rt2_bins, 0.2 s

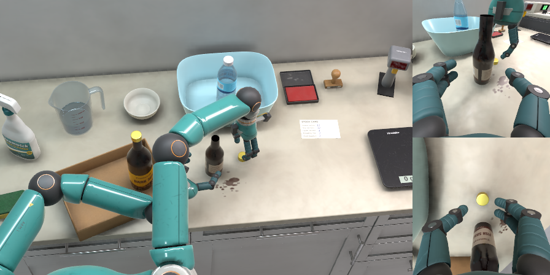R 562 -477 58, 0 0 -100, -93 -37 0, 48, tips 0 -33 146, 12 32 147, -12 32 147. L 475 -340 100, 75 -58 -31, -61 -79 0, 88, tips 0 53 146, 12 -52 147, -12 -52 147. Camera -491 -222 1630, 57 -8 -82, -10 -99 2

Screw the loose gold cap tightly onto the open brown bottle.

0 128 128 125 128 128 128 167 128 130 127 128 126 127 128 126 127 128 128 128 128 128 128 76 128 128 128 128 128 128 128 128 128
